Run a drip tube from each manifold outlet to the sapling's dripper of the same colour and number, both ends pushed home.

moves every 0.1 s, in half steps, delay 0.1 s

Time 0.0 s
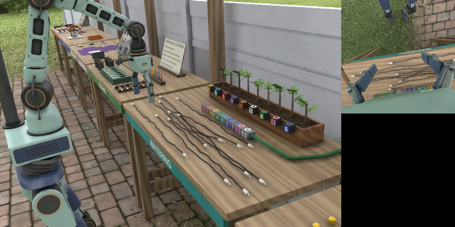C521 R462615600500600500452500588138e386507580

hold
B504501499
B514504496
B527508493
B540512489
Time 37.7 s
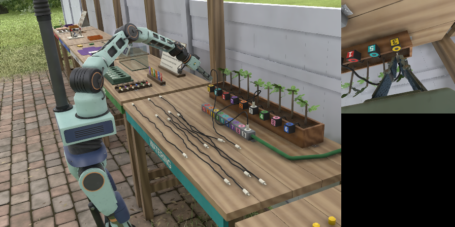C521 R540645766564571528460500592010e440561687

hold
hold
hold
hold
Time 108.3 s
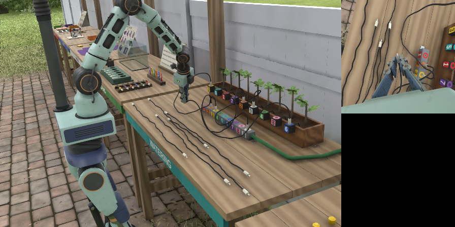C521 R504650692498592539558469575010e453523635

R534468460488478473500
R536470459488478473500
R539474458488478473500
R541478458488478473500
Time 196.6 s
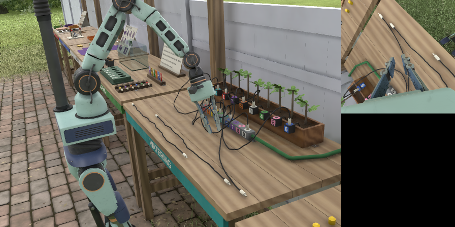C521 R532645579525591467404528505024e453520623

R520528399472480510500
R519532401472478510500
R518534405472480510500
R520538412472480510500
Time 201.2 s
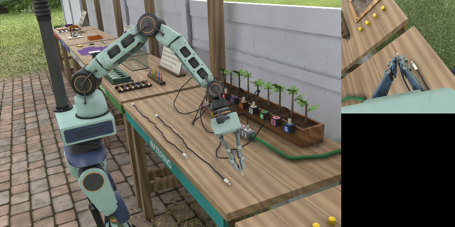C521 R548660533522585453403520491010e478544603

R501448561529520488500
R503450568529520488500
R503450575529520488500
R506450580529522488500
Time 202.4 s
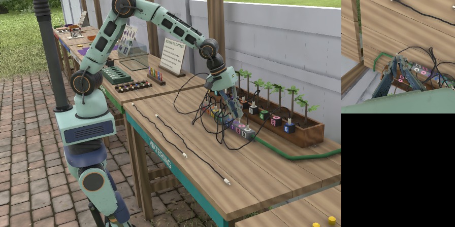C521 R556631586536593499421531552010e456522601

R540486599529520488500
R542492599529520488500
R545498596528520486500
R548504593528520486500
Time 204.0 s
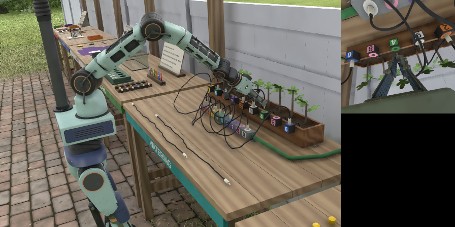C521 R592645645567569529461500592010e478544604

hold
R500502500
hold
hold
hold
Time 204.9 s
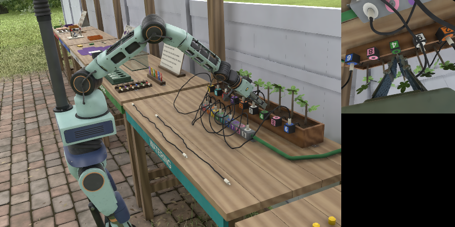C521 R592648644566569529461499592010e479546602

R497516501502500501500
R498516499
R496520499501500504500
R496526499
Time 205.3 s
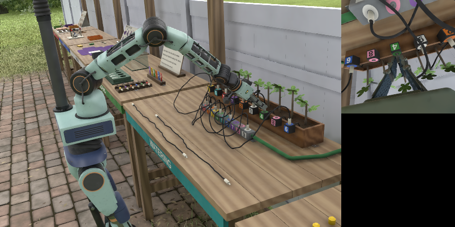C521 R592650644567568530461498592010e480549599

R494530500498500506500
R494534500498500508500
R492540499497498510500
R492546499498498512500
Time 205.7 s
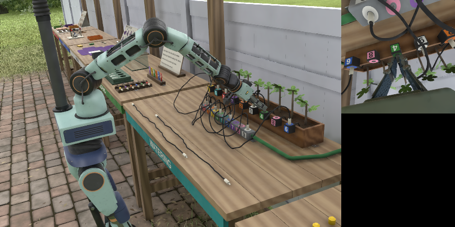C521 R592651645567568530461498592010e481550600

R492552499
R489552501498500512500
R489558501498500514500
R489564501497500516500
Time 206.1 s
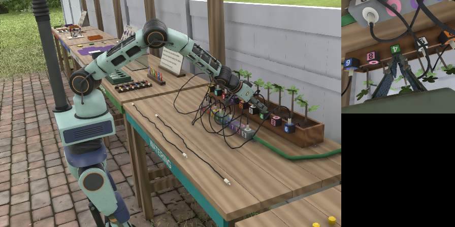C521 R592652645566569530460498592010e482551600

R489566501
R489560501
R494534500498500508500
R498506499500500500500
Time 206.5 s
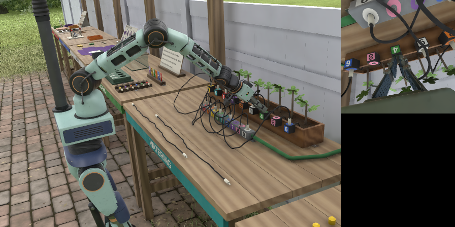C521 R592653645566569530461498592011e482551601

R500500500501500498500
hold
R500498500
hold
hold
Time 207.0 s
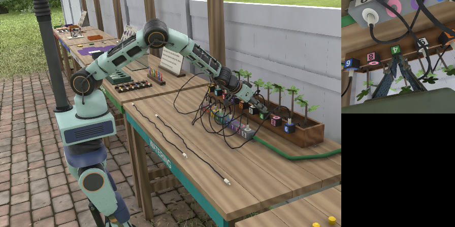C521 R592653645567568530461498592010e481550599

hold
R500498500500500500513
hold
hold
hold
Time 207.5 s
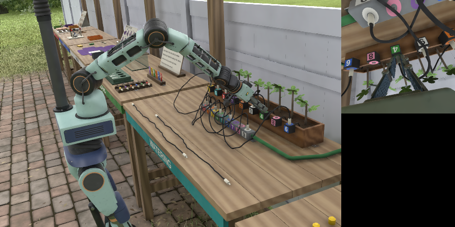C521 R592653645567568530461498592017e481550599

R498500499
R485488493
R471472486
R457456478497498501500
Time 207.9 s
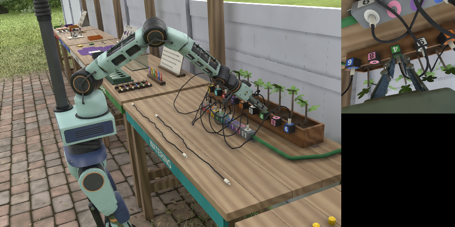C521 R590651644567568530461498592024e480549598

R448450473492494504500
R447454468483488507500
R452462468476482509500
R456466467473478512500e460446561
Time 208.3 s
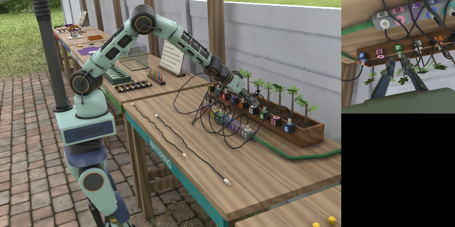C521 R579641637563573528455505589024e471536598

R456470461473480512500e464456560
R457472457471480512500e466464548
R456478454470480514500
R456482452470480514500
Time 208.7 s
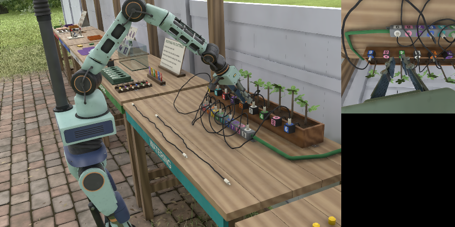C521 R571635630554581522443517580024e463526608

R455486450471478512500
R456490446471478512500
R457492444471478512500
R459498445471480512500
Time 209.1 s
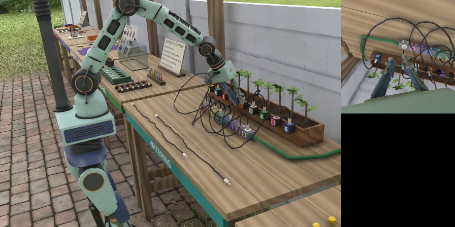C521 R560631618543590510428528563024e457521612

R460502443471480512500
R460506441471480512500
R461508439471480512500
R461512439471480512500
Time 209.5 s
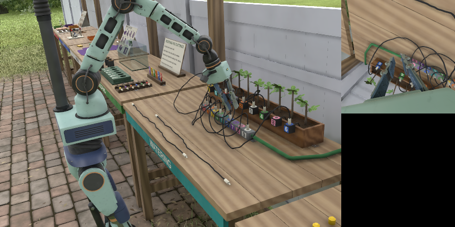C521 R551632605535594496417533544024e453519613

R461516439471480512500
R463520438473480512500
R466522436471480512500
R466528436471480512500
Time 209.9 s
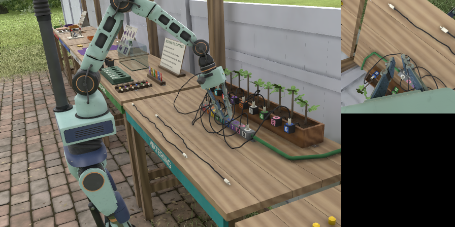C521 R544635594530594483409533526024e452518614

R466530441471478512500
R469532440471480512500
R473534441472480510500
R475540441471480512500
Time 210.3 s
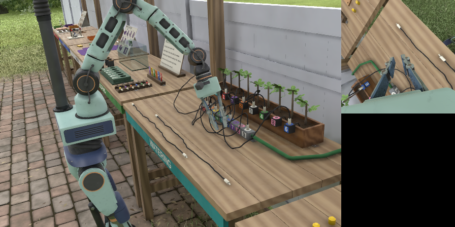C521 R536642578525591466404528502024e454520617

R478540445471480512500
R479544447471480512500
R482546450472480510500
R486548451472480510500
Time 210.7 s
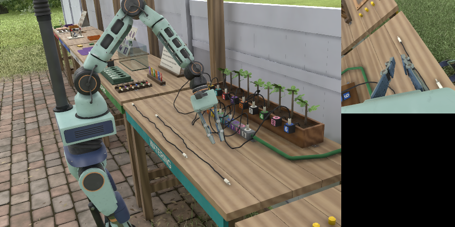C521 R532650568524585453403519485024e461526625

R489550455472480510500
R494550460472480510500
R496550465474480510500
R500544473481486507500
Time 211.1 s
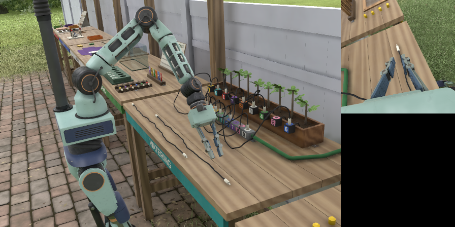C521 R530662557527574439406505465024e471542641

R504536480491494503500
R503520490
hold
R500500500
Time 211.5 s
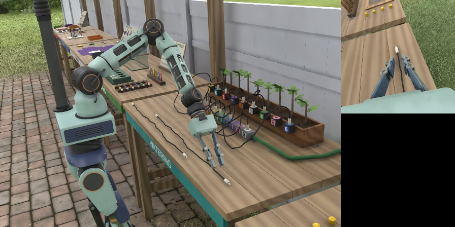C521 R530668553527571435408500461024e476556649

hold
hold
R507506485500500500497
R514510469
R521518454
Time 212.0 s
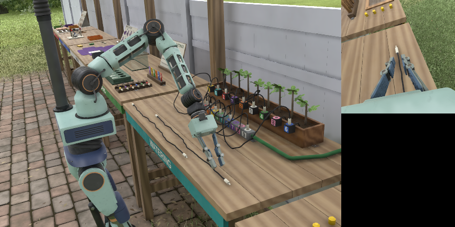C521 R531669552528571435408500461024e476557649

R524522451
R520526456
R514526469
R509524484
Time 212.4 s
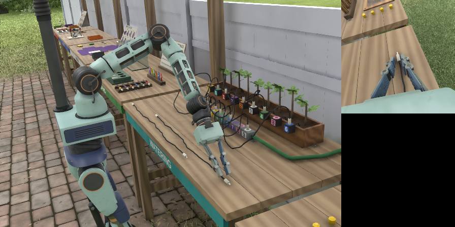C521 R535673542527571435408500461021e482562640

R504520495
R500512500
hold
R500506500500500500500
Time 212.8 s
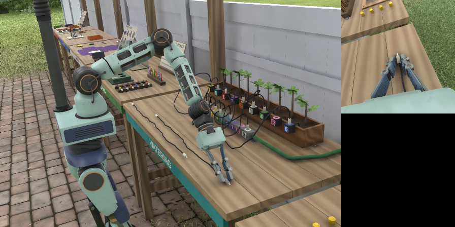C521 R537677540528571435408500461021e484567640

R500506500500500500490
R500506500500500500490
R500506500500500500490
R499504502500500500488
